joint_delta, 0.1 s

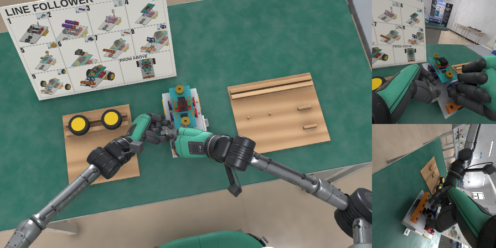R joints 35 32 -49 119 38 -64 -40, 458 1 108, 58 -4 -81, 3 100 -4, 23, tips 15 20 124, 15 71 125, 6 45 63, -10 42 56, -22 42 51. L joints 61 55 -83 105 68 -17 60, 493 47 77, -9 -75 -66, -99 12 0, 3, tips 16 -34 124, 15 -60 125, 6 -44 74, -10 -40 66, -21 -39 59. Torso joints 292. Base. Camera 171 58 1136, 30 -5 -95, -18 -98 0

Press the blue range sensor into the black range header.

R500499498496499501498485t501514498i502487497m500500500r500500500l501499501 L495496497493493500500502t491501500i499499501m500500500r500500501l500500500 B500500500
